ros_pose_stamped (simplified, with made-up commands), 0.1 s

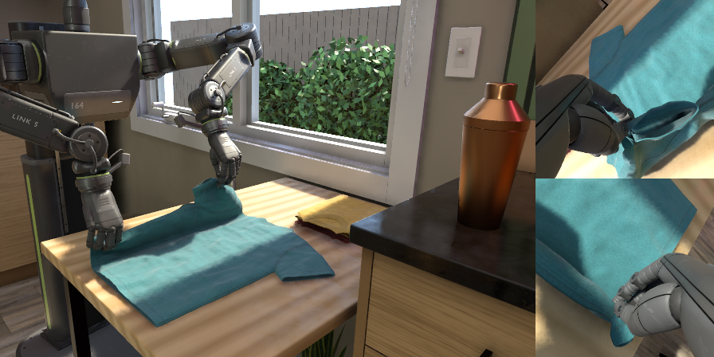R 456 -213 50, -42 6 -91, 89 -14 -42, 0, tips 15 44 100, 19 51 106, 4 45 105, -10 41 102, -23 43 92. L 497 73 120, -19 3 -98, -97 14 20, 0, tips 11 -50 97, 20 -47 105, 2 -45 104, -10 -41 102, -24 -42 92. Base. Camera 1187 -638 421, -58 76 -28, 79 61 2
right_pose: {position: {x: 0.4563, y: -0.2125, z: 0.0496}, orientation: {x: -0.741, y: -0.635, z: 0.142, w: 0.165}}
right_gripper: {position: 0.0000}
right_thumb: {thumb_x: 0.0154, thumb_y: 0.0445, thumb_z: 0.0998}
right_index: {index_x: 0.0189, index_y: 0.0509, index_z: 0.1059}
right_middle: {middle_x: 0.0042, middle_y: 0.0453, middle_z: 0.1047}
right_ring: {ring_x: -0.0104, ring_y: 0.0413, ring_z: 0.1022}
right_little: {little_x: -0.0232, little_y: 0.0431, little_z: 0.0920}
left_pose: {position: {x: 0.4974, y: 0.0730, z: 0.1202}, orientation: {x: 0.650, y: -0.754, z: -0.076, w: 0.063}}
left_gripper: {position: 0.0000}
left_thumb: {thumb_x: 0.0111, thumb_y: -0.0501, thumb_z: 0.0973}
left_index: {index_x: 0.0199, index_y: -0.0474, index_z: 0.1051}
left_middle: {middle_x: 0.0017, middle_y: -0.0446, middle_z: 0.1043}
left_ring: {ring_x: -0.0104, ring_y: -0.0408, ring_z: 0.1023}
left_little: {little_x: -0.0236, little_y: -0.0423, little_z: 0.0920}
base: {forward: 0.0000, left: 0.0000, turn_left: 0.000}

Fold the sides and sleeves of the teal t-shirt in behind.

right_pose: {position: {x: 0.4563, y: -0.2128, z: 0.0531}, orientation: {x: -0.737, y: -0.638, z: 0.145, w: 0.171}}
right_thumb: {thumb_x: 0.0179, thumb_y: 0.0666, thumb_z: 0.0845}
right_index: {index_x: 0.0163, index_y: 0.0276, index_z: 0.0948}
right_middle: {middle_x: 0.0043, middle_y: 0.0353, middle_z: 0.0996}
right_ring: {ring_x: -0.0104, ring_y: 0.0412, ring_z: 0.1023}
right_little: {little_x: -0.0231, little_y: 0.0430, little_z: 0.0920}
left_pose: {position: {x: 0.5036, y: 0.0715, z: 0.1227}, orientation: {x: 0.652, y: -0.751, z: -0.079, w: 0.068}}
left_thumb: {thumb_x: 0.0175, thumb_y: -0.0668, thumb_z: 0.0846}
left_index: {index_x: 0.0163, index_y: -0.0283, index_z: 0.0960}
left_middle: {middle_x: 0.0045, middle_y: -0.0351, middle_z: 0.0993}
left_ring: {ring_x: -0.0104, ring_y: -0.0407, ring_z: 0.1023}
left_little: {little_x: -0.0235, little_y: -0.0422, little_z: 0.0920}
